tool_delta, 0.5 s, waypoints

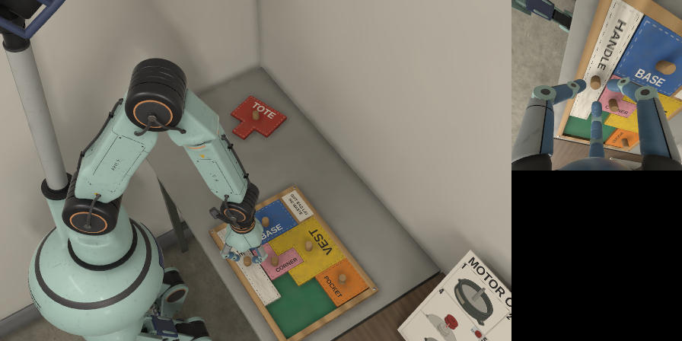R -84 1357 709, 0 100 1, 91 0 41, 37, tips 0 -27 146, 23 13 147, -24 14 147. Base. Camera 1425, -4 81 58, 100 4 0

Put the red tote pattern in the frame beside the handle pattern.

R661580493500500533499t500500500i500500500m501500500
